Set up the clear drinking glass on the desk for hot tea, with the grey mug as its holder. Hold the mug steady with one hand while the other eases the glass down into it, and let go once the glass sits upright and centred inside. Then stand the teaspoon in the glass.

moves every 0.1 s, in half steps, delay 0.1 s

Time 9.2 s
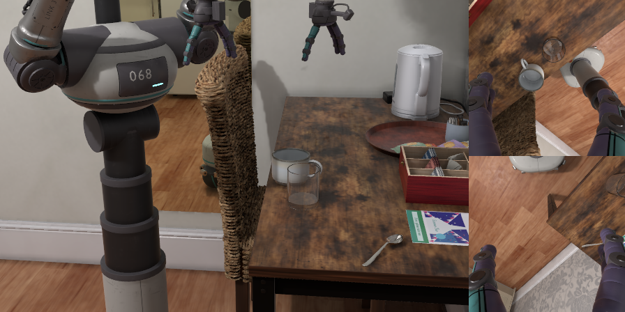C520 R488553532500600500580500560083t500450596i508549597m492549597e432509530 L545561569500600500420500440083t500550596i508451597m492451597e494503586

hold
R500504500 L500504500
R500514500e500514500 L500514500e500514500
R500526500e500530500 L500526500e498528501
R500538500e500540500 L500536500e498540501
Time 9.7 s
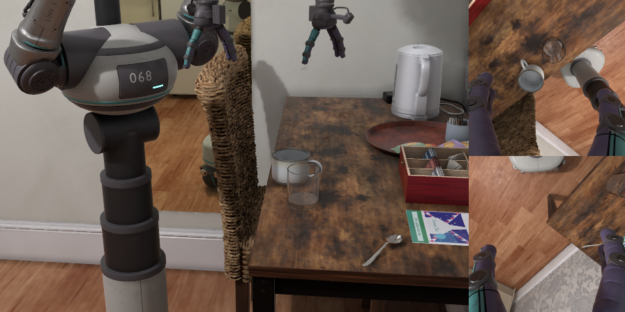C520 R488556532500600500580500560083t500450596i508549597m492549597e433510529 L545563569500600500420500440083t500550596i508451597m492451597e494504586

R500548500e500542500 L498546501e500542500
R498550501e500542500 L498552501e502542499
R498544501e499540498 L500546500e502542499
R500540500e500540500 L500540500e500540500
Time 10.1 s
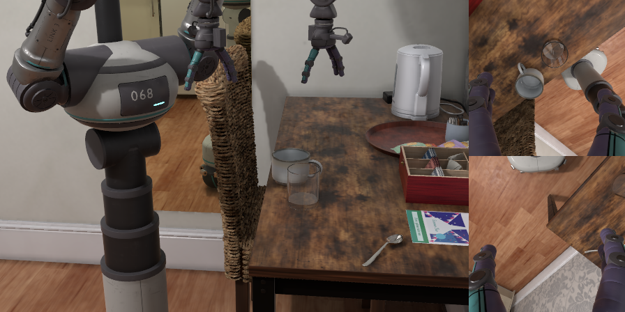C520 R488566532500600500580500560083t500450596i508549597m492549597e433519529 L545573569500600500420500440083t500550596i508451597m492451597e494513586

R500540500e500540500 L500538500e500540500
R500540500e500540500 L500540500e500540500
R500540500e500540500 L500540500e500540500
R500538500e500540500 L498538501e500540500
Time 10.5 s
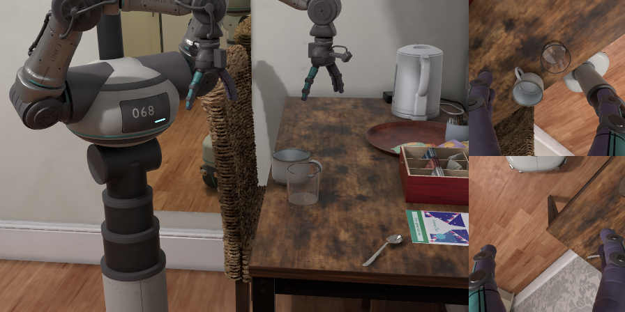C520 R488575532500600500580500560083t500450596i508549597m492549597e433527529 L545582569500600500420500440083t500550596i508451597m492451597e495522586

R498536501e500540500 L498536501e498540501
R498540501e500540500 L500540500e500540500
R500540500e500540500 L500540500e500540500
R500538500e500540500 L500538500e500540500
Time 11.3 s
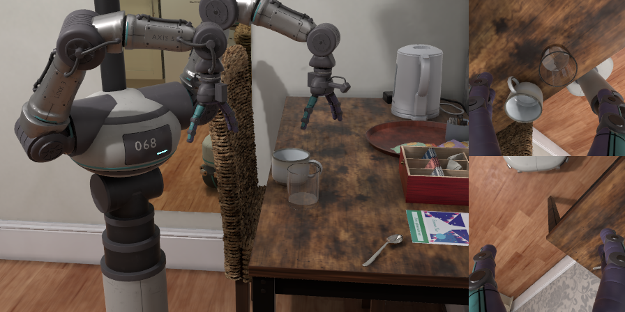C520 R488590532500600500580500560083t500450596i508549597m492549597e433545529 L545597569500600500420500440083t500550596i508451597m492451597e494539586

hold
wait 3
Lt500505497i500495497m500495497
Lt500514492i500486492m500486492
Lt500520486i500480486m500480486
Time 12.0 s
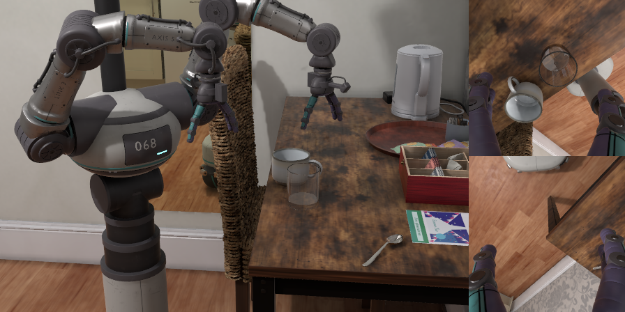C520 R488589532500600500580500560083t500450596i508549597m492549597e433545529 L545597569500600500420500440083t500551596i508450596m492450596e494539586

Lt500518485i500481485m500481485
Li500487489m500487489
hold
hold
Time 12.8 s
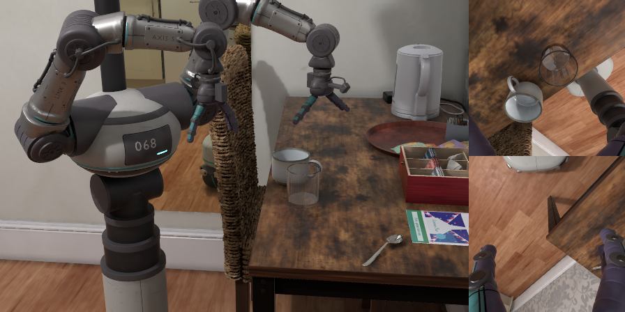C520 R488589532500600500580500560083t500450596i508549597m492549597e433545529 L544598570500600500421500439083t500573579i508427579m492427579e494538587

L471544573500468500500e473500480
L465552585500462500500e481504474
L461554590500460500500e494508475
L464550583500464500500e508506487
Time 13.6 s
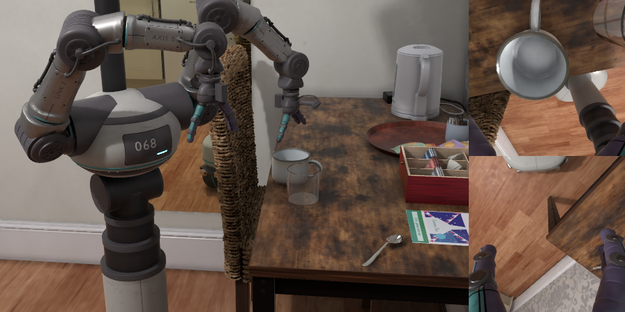C520 R488589532500600500580500560083t500450596i508549597m492549597e433545529 L531616601500600500457500410083t500573579i508427579m492427579e491540581

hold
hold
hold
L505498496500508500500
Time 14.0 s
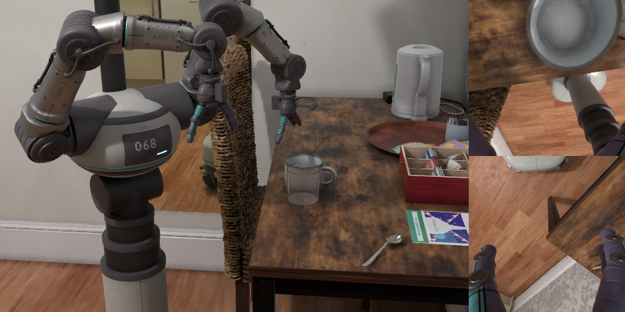C520 R488589532500600500580500560083t500450596i508549597m492549597e433545529 L530618603500600500461500408083t500573579i508427579m492427579e493540581

L510498490500518500500
L514498485500526500500
L516496481500532500500
L519496479500536500500
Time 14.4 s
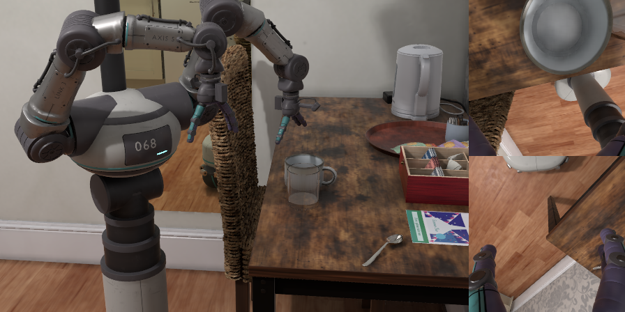C520 R488589532500600500580500560083t500450596i508549597m492549597e433545529 L532617601500600500450500413083t500573579i508427579m492427579e493540581

L521496478500538500500
L520496476500538500500
L518494477500536500500
L518494480500534500500
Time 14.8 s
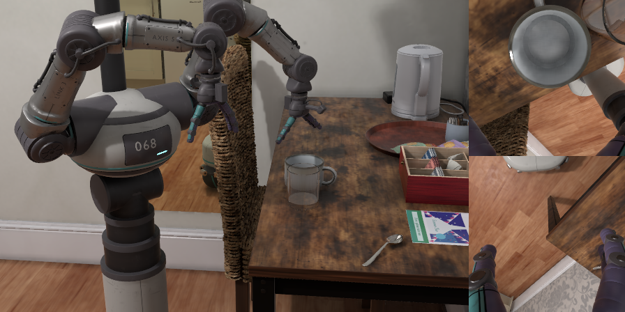C520 R488590532500600500580500560083t500450596i508549597m492549597e433545529 L536617596500600500428500431083t500573579i508427579m492427579e494540582

L516496481500532500500
L512498486500526500500
L509498491499516498500
L504498495499508498500
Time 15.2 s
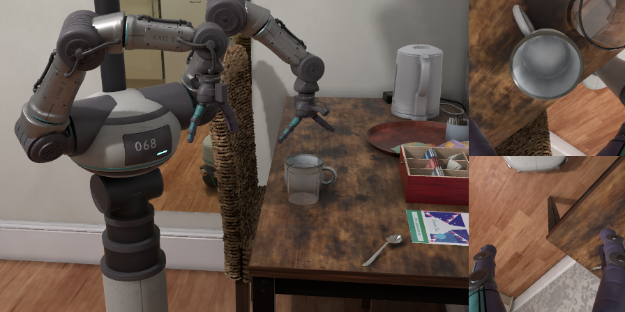C520 R488590532500600500580500560083t500450596i508549597m492549597e433545529 L540616592500600501414500449083t500573579i508427579m492427579e496540583

hold
L500500500
hold
Lt500499502i500502502m500502502
L498510504500494503500t500495505i500505505m500505505
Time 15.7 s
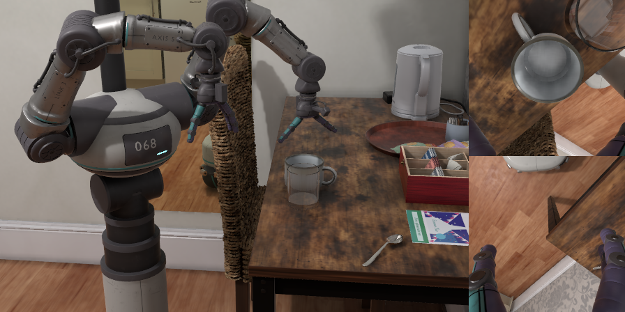C520 R488590532500600500580500560083t500450596i508549597m492549597e433545529 L541616592501600500412501453083t500573579i508427579m492427579e496540583

L496520505500488503500t500496504
L495530506500484500500t500497503i500505504m500505504
L493538507500482500500t500498501i500505503m500505503
L495542506500486500500t500498501i500505503m500505503
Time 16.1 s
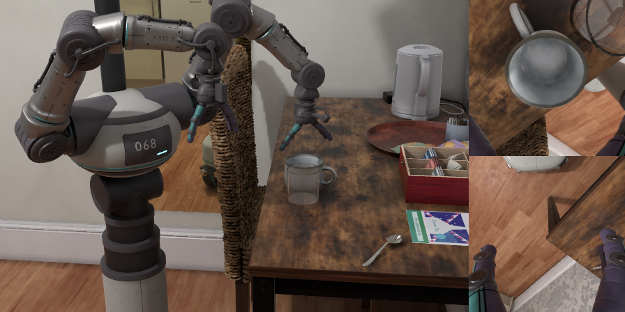C520 R488589532500600500580500560083t500450596i508549597m492549597e433545529 L540621593500600500417500445083t500569583i508433585m492433585e498541583

L498542504500492500500t500498501i500503502m500503502
L500536500t500497503
L500528500t500495504i500505503m500505503
L498514501t500499501i500500501m500500501
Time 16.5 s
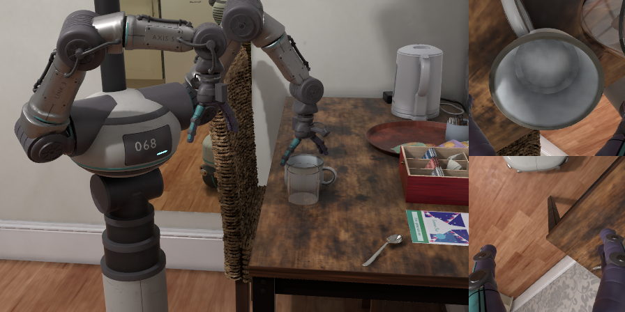C520 R488590532500600500580500560083t500450596i508549597m492549597e433545529 L539629593499600500420499440083t500566585i508437588m492437588e504544584

Lt500497502i500502502m500502502
L500500500t500501500i500498499m500498499
Lt500500501
Lt500499501i500503502m500503502
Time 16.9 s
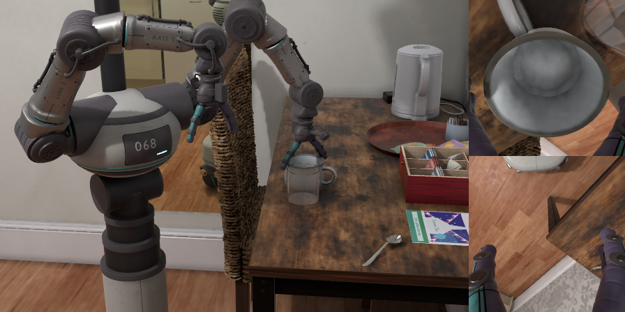C520 R488589532500600500580500560083t500450596i508549597m492549597e433545529 L539631594499600500420499440083t500564587i508438589m492438589e506544584

Lt500499500i500505503m500505503
Lt500502497i500503502m500503502
Lt500501499i500505503m500505503
Lt500497502i500505503m500505503
Lt500495504i500505503m500505503
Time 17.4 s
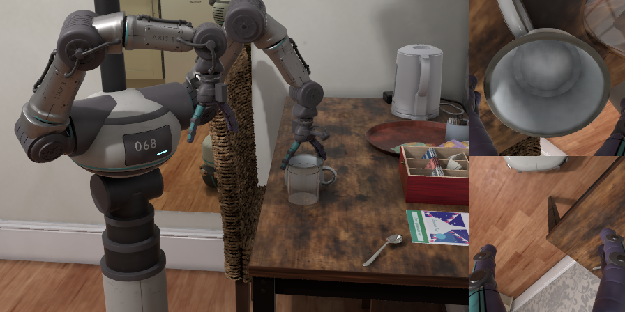C520 R488590532500600500580500560083t500450596i508549597m492549597e433545529 L539631593499600500420499440083t500565586i508442592m492442592e506544584

Lt500495504i500505503m500505503
Lt500495504i500505503m500505503
Lt500496503i500505503m500505503
Lt500495503i500505502m500505502
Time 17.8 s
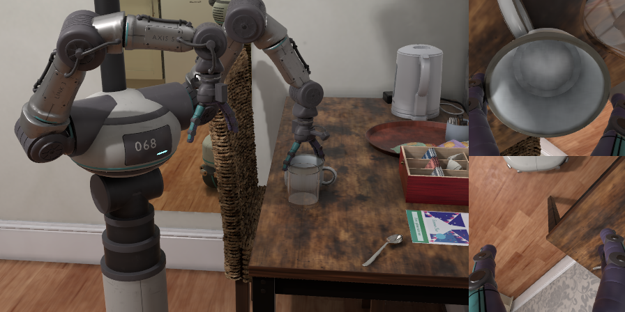C520 R488590532500600500580500560083t500450596i508549597m492549597e433545529 L539631593499600500420499440083t500559591i508448595m492448595e506544584

Lt500494503i500501500m500503501
Lt500495503m500500499
Lt500495503i500499500m500499500
hold
Lt500484505i500516505m500516505
L500500500t500466505i500531505m500531505
Lt500466504i500530504
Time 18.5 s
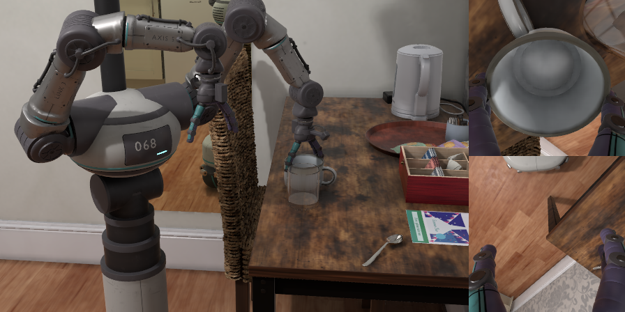C520 R488589532500600500580500560083t500450596i508549597m492549597e433545529 L539630593499600500420499440083t500551595i508451597m492451597e506544584

Lt500466504i500529503m500529503
Lt500464503
Lt500463503i500529503m500530503
Lt500462502i500531502m500531502
Rt500502500i500499500m500499500 L500498500t500461502i500532502m500532502
Rt500505500i500495500m500495500 L500488500t500460502i500533502m500533502
Rt500508500i500492500m500492500 L500472500t500458501i500534502m500534502
Rt500510500i500490500m500490500 L500448500
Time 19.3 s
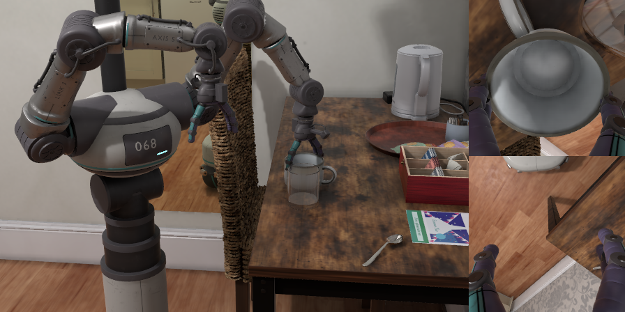C520 R488590532500600500580500560081t500453596i508546597m492546597e433545529 L539629593499600500420499440083t500550595i508453596m492453597e505544584

Rt500510500i500489500m500489500 L500426500t500456500i500536501m500536501
Rt500508500i500489500m500489500 L500406500
Rt500507500i500489500m500489500 L499398496500504500500t500454499i500538501m500538501e444488484
Rt500505500i500491500m500491500 L498416480500518500500e455496475
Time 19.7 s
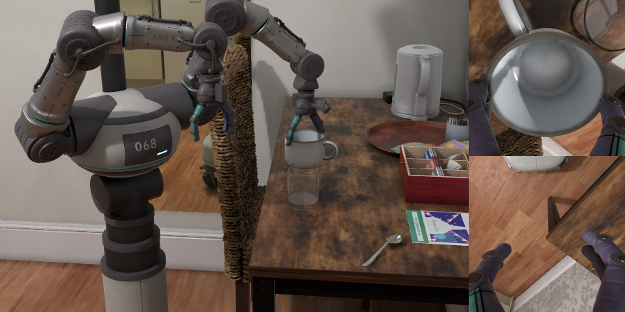C520 R488589532500600500580500560057t500464596i508533597m492533597e433545529 L539612593499600500420499441083t500549596i508452596m492453596e495540583

Rt500505500i500496500m500496500 L497440458500536500500t500453499i500539501m500539501e466500483
Rt500506500i500496500m500496500 L496468446500546500500
Rt500501500i500496499m500496499 L495488442499550498500
Rt500514498i500485497m500485497 L497494441499552498500
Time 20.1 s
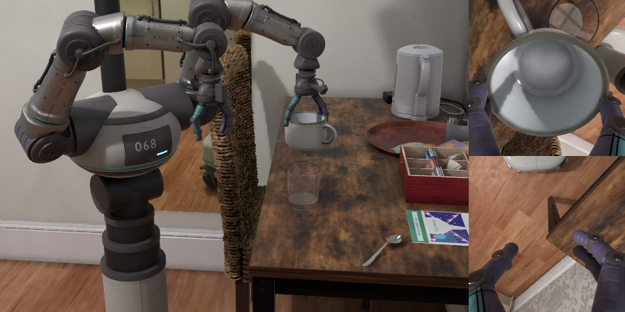C520 R488590532500600500580500560044t500471597i508527597m492527597e433545530 L539601584499600500406500465083t500549596i508453596m492453596e487540579

R500500500502502499500t500499500i500499500m500499500 L497496441500552500500
R505508496506508498500t500501499 L495498442500552500500
R513518493513516493500t500499500i500505501m500505501 L495498442500552500500
R523528491519526489500t500500499i500504500m500504500 L496498439499552498500
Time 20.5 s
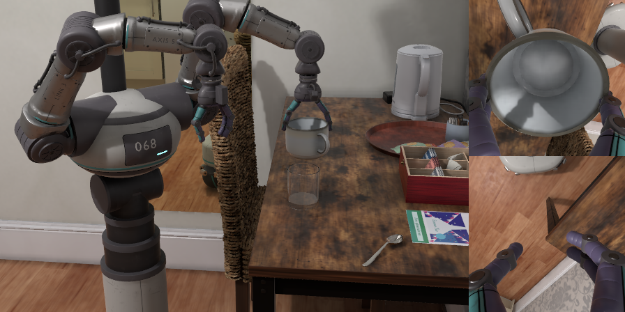C520 R489591531501600503583497556038t500473596i508523597m492523597e433545529 L538601571500600500400500504083t500549596i508452596m492453596e486540578

R529538486527534486500t500501500 L494498440499552498500
R534544483531540485500 L495500442500552500500
R537548483534542483500 L497500441500552500500
R540550484537544483500 L497500441498550501500
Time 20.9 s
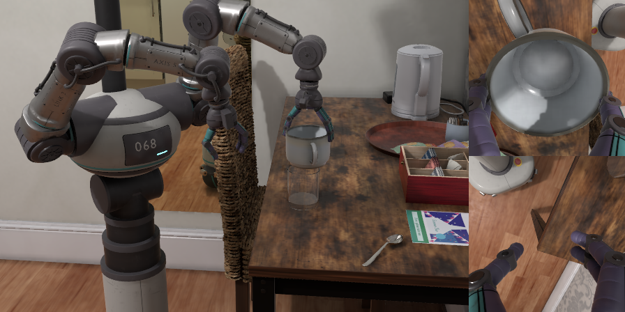C520 R496599528515597521593479530039t500474596i508525597m492525597e434549522 L537601558500600500409500543083t500549596i508452596m492453596e487541576

R540552484539544486500t500499500 L495502442498550501500
R540552484539542489500 L495510442500550500500
R539550482542540490500 L496522446500548500500
R539552482544538493500 L497548465500532500500
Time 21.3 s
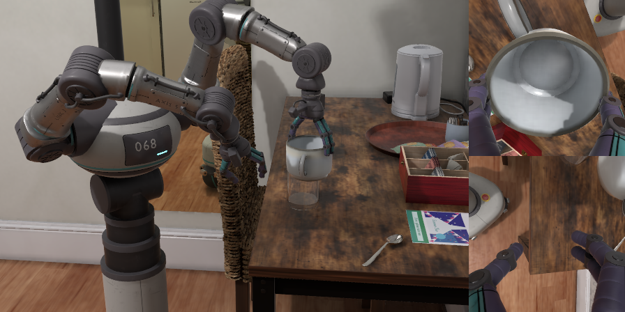C520 R505611525534585540594466491040t500474596i508526597m492526597e437558513 L536603545500600500432500573083t500549596i508452596m492453596e490543573

R540552484546536496500 L498574484500514500500
R540552484548534495500 L499584496
R538550485548532495500 L498582501
R534544485542528497500 L498568501
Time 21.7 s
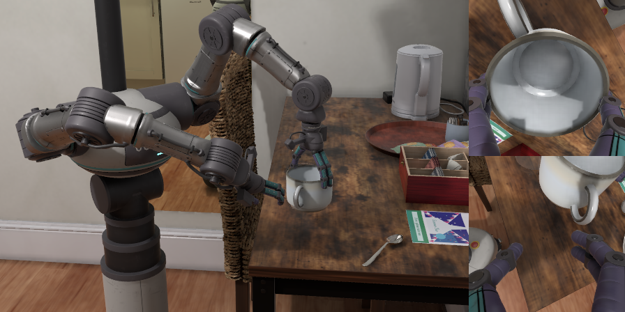C520 R514622522550565556585473455040t500474596i508526597m492526597e440573504 L536619541500600500440500580083t500549596i508453596m492453596e495548569

R529538489536524499500 L498552501
R520528493528518497500 L498534501
R514518495519512499500 L498522501
R508508497 L500510500
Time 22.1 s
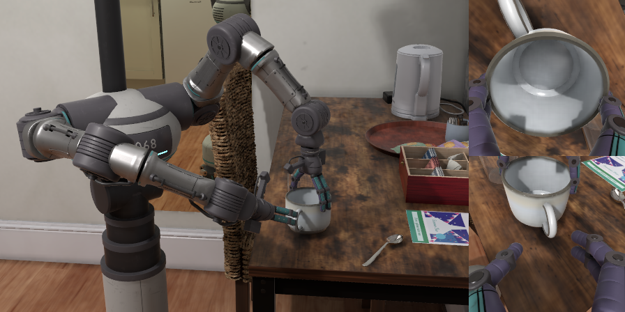C520 R520629519561550562576486437040t500474596i508526597m492526597e443588502 L536630541500600500440500580083t500549596i508453596m492453596e499552565

R503502500503502500500
R498500501
hold
hold
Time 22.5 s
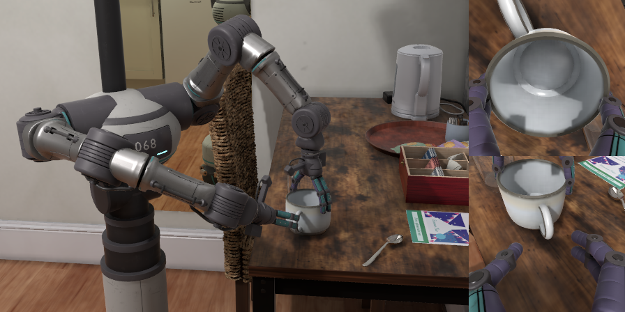C520 R521630519562548562575488435040t500474596i508526597m492526597e443590502 L536630541500600500440500580083t500549596i508452596m492453596e500552565

L498504501t500464503i500530503m500530503
Lt500488503i500510503m500510503
Lt500501500i500500501m500500501
Li500499500m500499500
Lt500500501
Lt500499501i500501501m500501501
Lt500501500i500499500m500499500
Lt500504498i500495498m500495498
Lt500507495i500492495m500492495
Lt500511492i500488492m500488492
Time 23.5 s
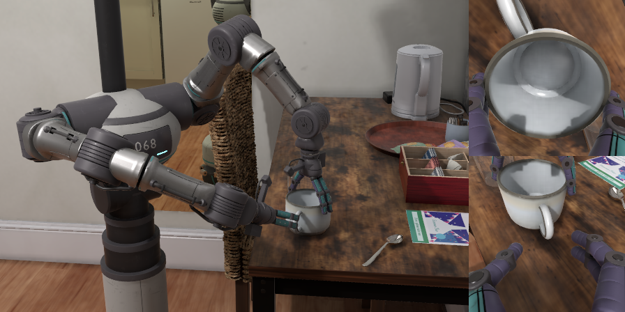C520 R521630519562548562575488435040t500474596i508526597m492526597e443590502 L536631541500600500440500580083t500554594i508447595m492447595e500552565

Li500491493
Lt500505496i500495496m500495496
Lt500501499
hold
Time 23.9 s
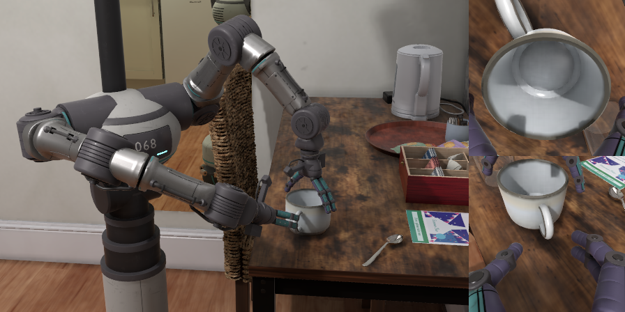C520 R521630519562548562575488435040t500474596i508526597m492526597e443590502 L536631541500600500440500580083t500564587i508437588m492437588e500553565

hold
L500480500
L501460504
L501448522500496500500
L501446546500488500500
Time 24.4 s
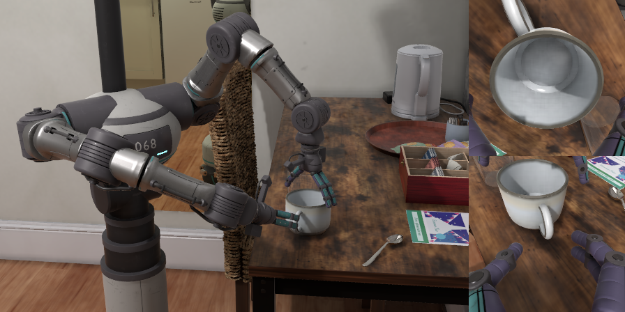C520 R521630519562548562575488435040t500474596i508526597m492526597e443590502 L536627542500600500440500580083t500564587i508437588m492437588e498551566

L500458576500480500500
L500472596500476500500
L502478592500478500500
L502482578500480500500
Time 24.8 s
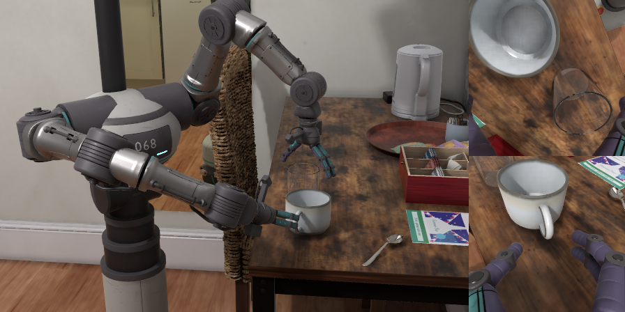C520 R521630519562548562575488435040t500474596i508526597m492526597e443590502 L536618557500600500430500572083t500564587i508437588m492437588e495543576

L499488557500484500500
L501492539500490500500
L500496520
L499498506
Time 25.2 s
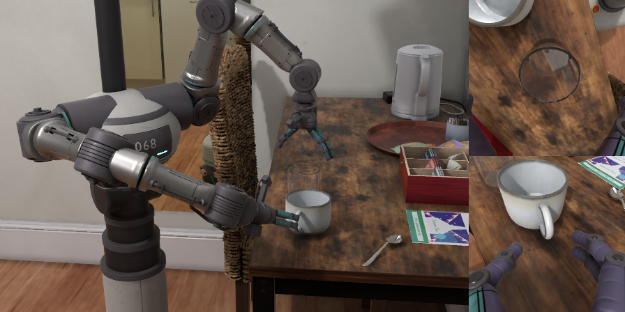C520 R521630519562548562575488435040t500474596i508526597m492526597e443590502 L536615570500600499422501563083t500564587i508437588m492437588e493539584

hold
hold
R509504509499502498500t500502500i500498500m500498500 L500516500502498499500t500498501i500502501m500502501
R519512516t500505500i500495500m500495500 L501532502t500495504i500505504m500505504
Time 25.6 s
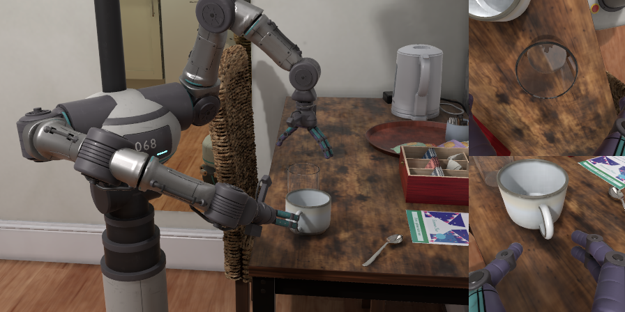C520 R521630519562548562575487435040t500474596i508526597m492526597e443590502 L536615571500600499422500563083t500564587i508437588m492437588e493539584

R520514518 L501538502t500492506i500508506m500508506e519512482
R517512517t500505500i500495500m500495500 L500538500t500495503i500505503m500505503e520512483
R514510517t500510498i500492499m500492499 L500534500t500495503i500506503m500506503e522512489
R513510515t500501500i500499500m500499500 L500528500t500495503i500504502m500504502e518510494
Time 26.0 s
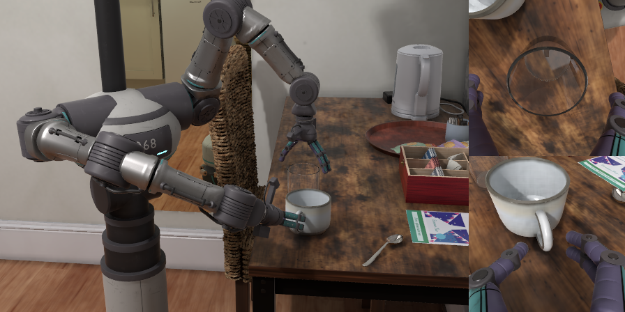C520 R525633523563548561574487434030t500479596i508521597m492521597e446592505 L536623571500600500421500562083t500557592i508443592m492443592e497542581

R507506507t500507499i500494499m500494499 L498516501t500483507i500513506m500513506e510506497
Rt500497501i500502500m500502500 Lt500499501i500501501m500501501e504502499
Lt500495502i500504502m500504502
Lt500505498i500498499m500498499
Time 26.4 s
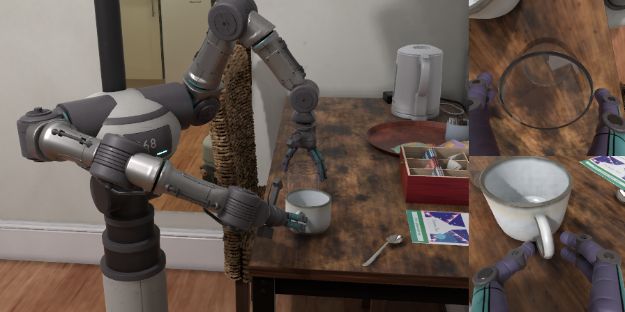C520 R526634525563548561574487434022t500483595i508517596m492517596e448594507 L536626571500600500421500562083t500549596i508450596m492450596e499543580

Rt500502500i500499500m500499500 Lt500502499i500504501m500504501
Rt500505500i500496500m500496500 Lt500499500i500507501m500507501
Lt500494501i500507501m500507501
Rt500505500i500496500m500496500 Lt500493501i500506500m500506500
Rt500505500i500496500m500496500 Lt500494500i500505500m500505500
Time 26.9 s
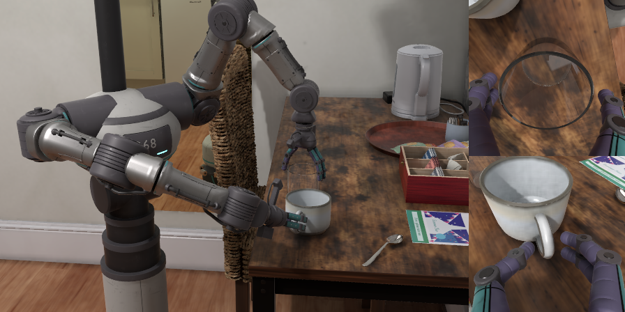C520 R526634525563548561574487434020t500485596i508516596m492516596e448594507 L536626571500600500422500562082t500549596i508455597m492455597e499543580

Rt500505500 Lt500496500i500505500m500505500
Rt500505500i500496500m500496500 Lt500497500i500506500m500505500
Rt500505500i500496500m500496500 Lt500497500i500506500m500505500
Rt500505500 Lt500497500i500502500m500500501
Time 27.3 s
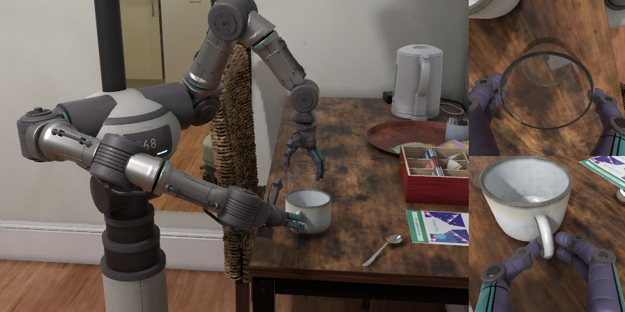C520 R526634524563548561574487434010t500490596i508512596m492512596e448594507 L536626571500600500422500562070t500542596i508461596m492461597e499543580

Rt500502500i500496500m500496500 Lt500496500i500500501m500499500
Rt500499500i500500501m500496501 Lt500496501i500505501m500505501
Rt500503499i500499500m500499500 Lt500491502i500512501m500511501
Rt500509496i500495498m500496498 Lt500486501i500516500m500515500
Rt500514493i500491496m500493496 Lt500485501m500513500
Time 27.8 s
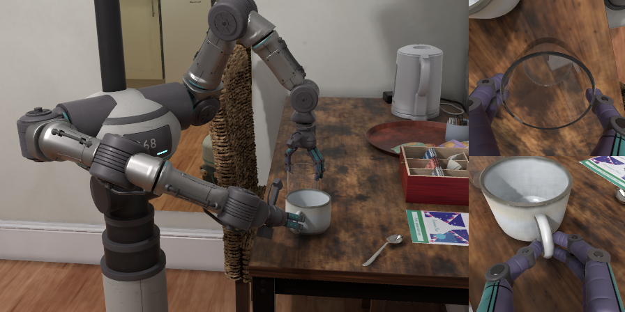C520 R526634524563548561574487434006t500492596i508510597m492509597e448594507 L536626571500600500422500562066t500540596i508463597m492463597e499543580

Rt500511495i500493497m500494497 Lt500484501
Ri500493497m500493497
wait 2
L500480500
L500456500
L499432498
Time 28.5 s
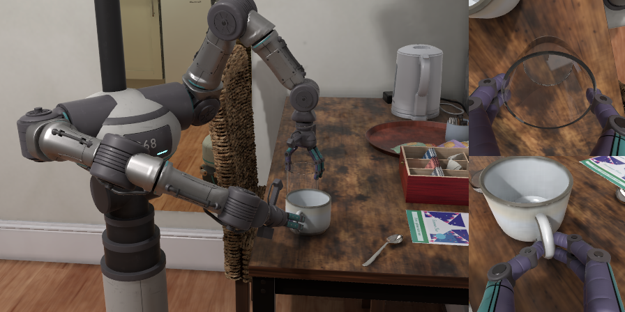C520 R527634525563548561574487434004t500494596i508510596m492509596e448594507 L536625571500600500422500562065t500540597i508464597m492463597e498542580

L499416496
L500418476
L499432451
L499460427501500502500
